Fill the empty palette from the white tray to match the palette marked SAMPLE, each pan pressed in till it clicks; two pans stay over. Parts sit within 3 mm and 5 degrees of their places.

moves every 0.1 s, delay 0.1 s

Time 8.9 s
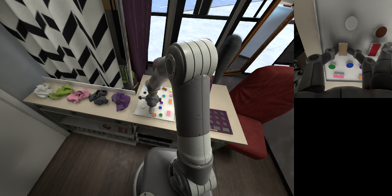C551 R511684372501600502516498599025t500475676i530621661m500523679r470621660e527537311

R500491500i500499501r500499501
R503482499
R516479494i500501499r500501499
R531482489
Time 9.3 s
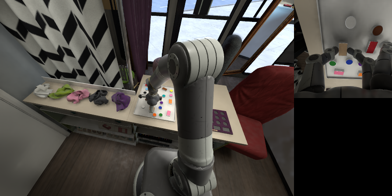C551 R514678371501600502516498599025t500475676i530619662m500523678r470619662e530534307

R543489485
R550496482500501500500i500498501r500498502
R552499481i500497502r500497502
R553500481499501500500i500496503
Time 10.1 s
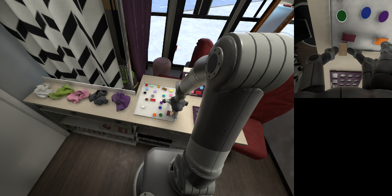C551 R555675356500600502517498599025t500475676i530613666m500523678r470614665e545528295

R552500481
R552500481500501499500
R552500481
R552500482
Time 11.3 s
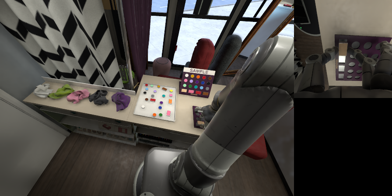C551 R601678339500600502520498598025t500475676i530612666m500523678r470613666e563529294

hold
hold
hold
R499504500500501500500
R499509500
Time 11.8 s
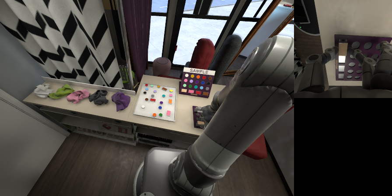C551 R602679339500600502520498598025t500475676i530612666m500523678r470613666e563530294

R499510500
R500507500
R500503499
hold
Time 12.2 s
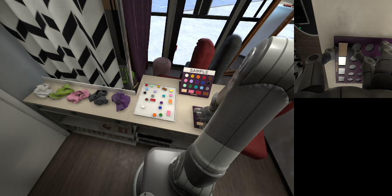C551 R601682339500600501521498598025t500475676i530612666m500523678r470613666e565531297

hold
Rt500501500
Rm500499500
Rt500499500m500501500
R500501500t500498500m500502500
Rt500496500m500503500
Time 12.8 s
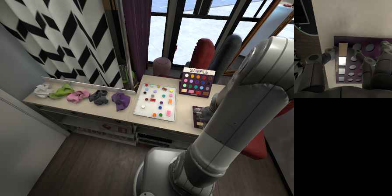C551 R601682339500600502521498598026t500475676i530613666m500524679r470613666e565531297

Rt500494500m500504500
Rt500492500i500506496m500505499r500506496
Ri500509493r500509493
Rt500497500i500509493m500503500r500509493
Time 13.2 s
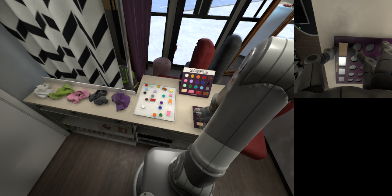C551 R601683339500600501521498598034t500470676i530614666m500527678r470614665e565531297

Ri500506495r500505495
R500498500i500504497
R500492500r500504496
R500487503i500501499
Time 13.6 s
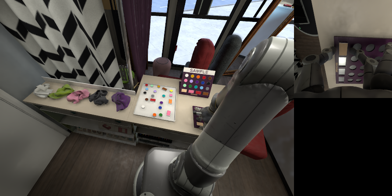C551 R601682339500600502521498598040t500467676i530624658m500530678r470619662e564530296

R504490516502500500500r500505496
R507497529504500499500r500505496
R505505522503500499500i500503497r500505496
R501509507r500502498
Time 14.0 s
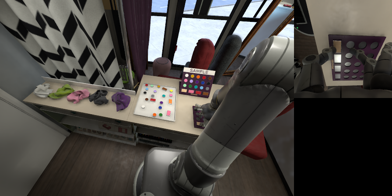C551 R603679346501600505521495598040t500467676i530622660m500530678r470623659e564531297

R500509500501500500500
R500509500t500500501
R500509501
hold
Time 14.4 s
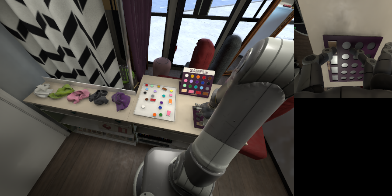C551 R603681348501600505521495598039t500468675i530622660m500530678r470625657e566532299

Rt500499502
hold
R500508501
R500503501502498500500t500498502
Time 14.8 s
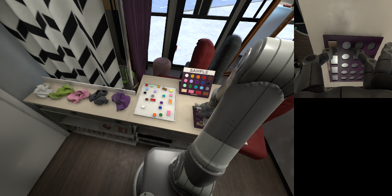C551 R603680348501600504521496598038t500469675i530622659m500530678r470625657e566532300

R499498501502494500500
R494491502502489500500t500499502
R487485502502484499500t500500501
R479487505501482499500t500501500
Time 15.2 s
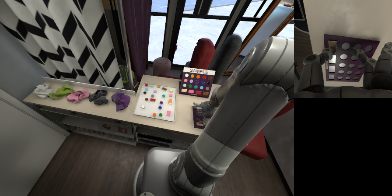C551 R601678348500600505509495600040t500467677i530622659m500530678r470625657e565531297

R472493508500482500500t500501499
R470498509499482500500
R470499509499482500500
R469499508499482500500
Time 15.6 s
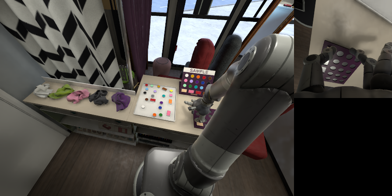C551 R589675351500600505480495598039t500468676i530622659m500530678r470625657e560529293

R469500508499482501500
R470501508500482501500
R470501509500483500500
R469500509500483500500
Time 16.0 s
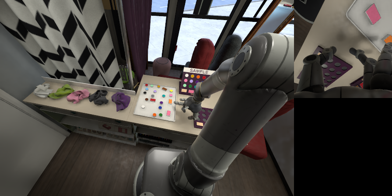C551 R574675355498600504451496587039t500468676i530622659m500530678r470625657e556528294

R469500508499482500500
R470500508499482500500
R470500509500482500500
R469500509500482500500
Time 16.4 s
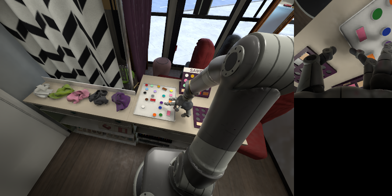C551 R560675359498600502429497570039t500468676i530622659m500530678r470625657e554529296

R470501508500482500500
R473502508500482500500
R477502507500482500500
R483504504500483500500
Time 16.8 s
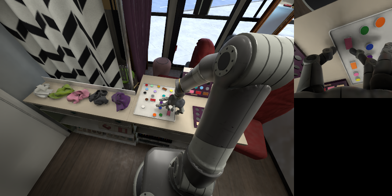C551 R549675362498600501414498550039t500468676i530622659m500530678r470625657e552529299

R490507502500483500500
R496506501500488500500
R500505501500494500500
R500503500500497500500
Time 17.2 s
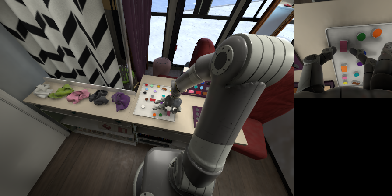C551 R546678363498600501405498530039t500468676i530622659m500530678r470625657e552531302

hold
R500500500
hold
hold
R499507500
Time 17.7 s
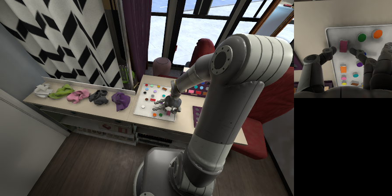C551 R546678363499600501404498529039t500468676i530622659m500530678r470625657e552531302

R497513500
R498513501
R499510500
R500505500
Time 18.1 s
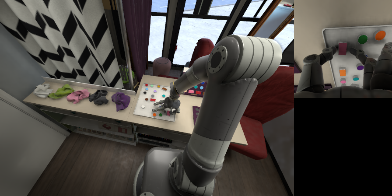C551 R545684363498600500404498529039t500468676i530622659m500530678r470625657e552534307

hold
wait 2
Rt500509500i500503497m500491500
Rt500502499i500502498m500498499
Rt500504499i500500499m500496499r500495504
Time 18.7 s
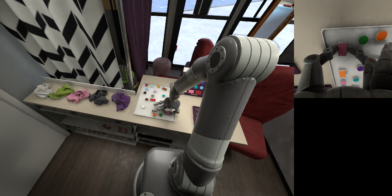C551 R545684363499600501404498530032t500471676i530622660m500527678r470625657e552534307

Rt500506500i500503497m500495500r500499500
Rt500504500m500496500r500501499
Rt500504500m500496500
Rt500501500m500498500
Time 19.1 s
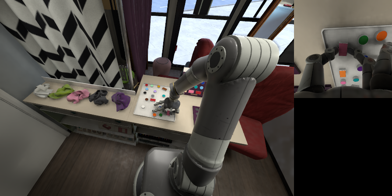C551 R545684363499600501404498530025t500475676i530620661m500523678r470625657e552534307

Rt500502499i500502498m500497499r500496504
R500496500500501500500t500503499i500500499m500496499r500493506
R500489500500503500500i500499501r500493506
R505484498500508500500
R513481495500514500500i500502499r500496503
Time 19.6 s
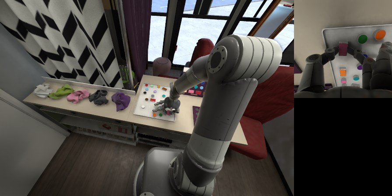C551 R545682363499600501405498532025t500475676i530617664m500523678r470619662e552533305

R523484491500517500500
R531490488500518500500r500496502
R537495486499518500500i500498501r500497502
R538498485499518500500
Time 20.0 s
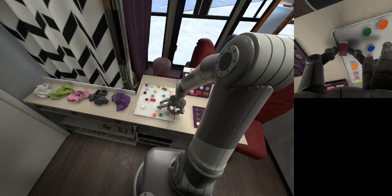C551 R556675359499600501417498556025t500475676i530618663m500523678r470614665e554529296

R538500485500518500500i500496503
R538501485500518500500
R539500486500518500500
R538500486500517499500
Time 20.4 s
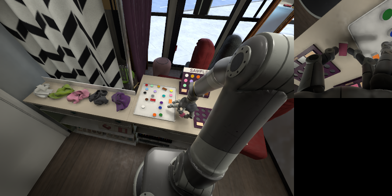C551 R573675352498600501436498577025t500475676i530614665m500523678r470613666e558528293

R538500485500517499500
R538500485499518500500
R538500486499518500500
R538500486500518499500
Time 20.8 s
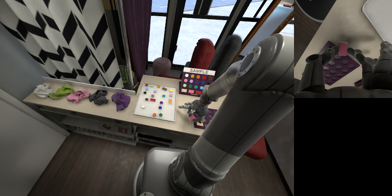C551 R590675346499600501460498592025t500475676i530614666m500523678r470613666e562528292

R538500485500518499500
R538500485500518500500
R536501487500518500500
R532501488500517499500
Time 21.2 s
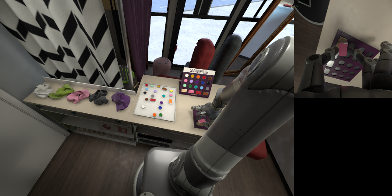C551 R607675340499600502487498599025t500475676i530614666m500523678r470613666e567530291

R525503490500517499500
R518505493500518500500
R510507496500515500500
R504506499500509499500
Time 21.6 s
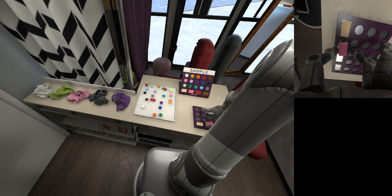C551 R617677336500600502514498599025t500475676i530614666m500523678r470613666e571531294

R500504500500504499500
R499502500
hold
hold
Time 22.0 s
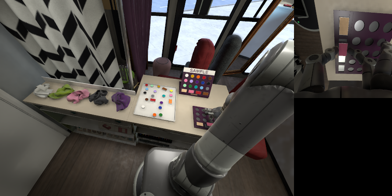C551 R618679336501600502520498598025t500475676i530614666m500523678r470613666e571532294

R499505500
R499510499500501500500
R499510499
R499507500
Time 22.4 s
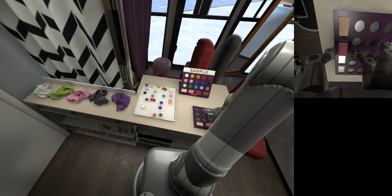C551 R617681336501600502520498598025t500475676i530614666m500523678r470613666e572533296

R500503500
R500501500
hold
hold
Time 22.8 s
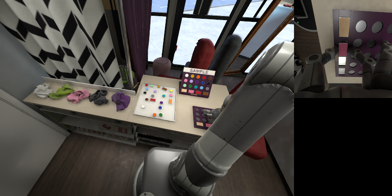C551 R617683336501600502521498598025t500475676i530614666m500523678r470613666e573533297

Rt500501500m500498500
Rt500499500m500499500
Rt500498500m500501500
Rt500497500m500503500
Rt500495500m500504500
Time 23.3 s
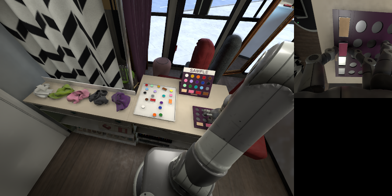C551 R617683336501600502521498598026t500475676i530614666m500524678r470613666e573533297

Rt500493500i500503498m500505499r500503498
Rt500492501i500507495m500504500r500507495
Rt500495500i500508494r500509493
Rt500498500i500506494r500507494
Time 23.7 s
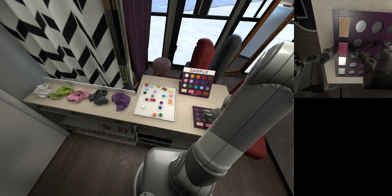C551 R617683336501600502521498598036t500469676i530617663m500529678r470616664e573533297

Ri500504496r500505496
R500496500t500501500i500504496r500503497
R500489500i500505496
R501487509501500500500
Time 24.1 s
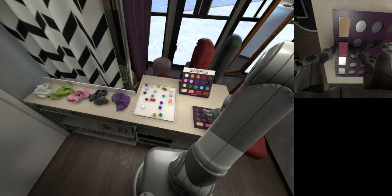C551 R617682336501600502521498598039t500467676i530620661m500529678r470625657e572533296

R504493524503500499500i500505496r500505496
R505502527503500499500i500502498r500505496
R503507514502500500500
R501508503
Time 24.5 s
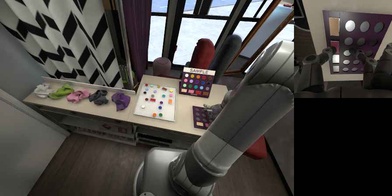C551 R618679343501600505521495598038t500468676i530624657m500530678r470623659e572533297

R500508499i500502498
R500509500t500499501
R500508500
R500508500
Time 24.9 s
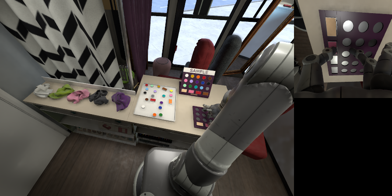C551 R619680344501600505521495598037t500469675i530623659m500530678r470625657e573534299

Rt500498502
hold
R500503501t500497502
R499494501
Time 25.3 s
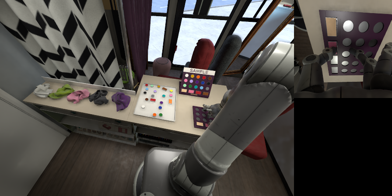C551 R619680344501600504521496598038t500469675i530623659m500530678r470625657e573534299

R492486506t500497502
R479480515t500500501
R467482524t500501500
R460487529t500502499
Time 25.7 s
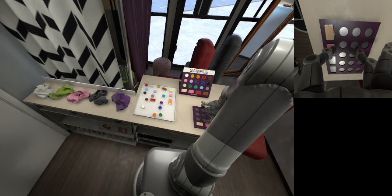C551 R610673351501600506521494598040t500466677i530623659m500530678r470625657e566531296

R458489532
R457489532
R457490532
R456490533
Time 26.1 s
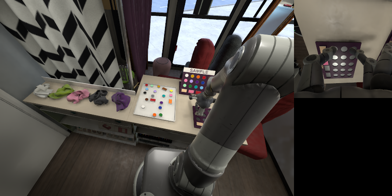C551 R591668365502600506521494598038t500468676i530623659m500530678r470625657e557530298

R457491533
R457491533
R458492535500501500500
R461496538500505500500
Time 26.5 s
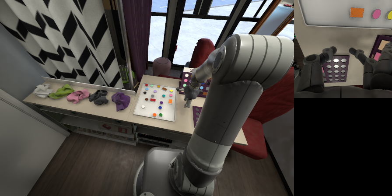C551 R574665378502600506521494598038t500468676i530623659m500530678r470625657e552531301

R465501541500507501500
R470505544499508501500
R474509547499508501500e485523536
R476512549500507501500
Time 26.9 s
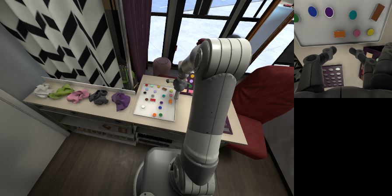C551 R558666399502600503533496594038t500468676i530623659m500530678r470625657e544540317

R477513549500507500500
R479513548500508500500
R481513546501508501500
R483512541501508501500
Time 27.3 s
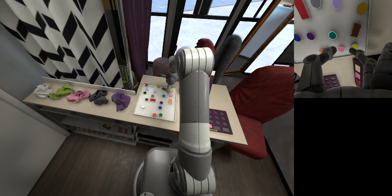C551 R548672420501600502544498590038t500468676i530623659m500530678r470625657e539555333

R487511533500508500500
R490511524500507500500
R494510515501506501500
R498508506501504501500
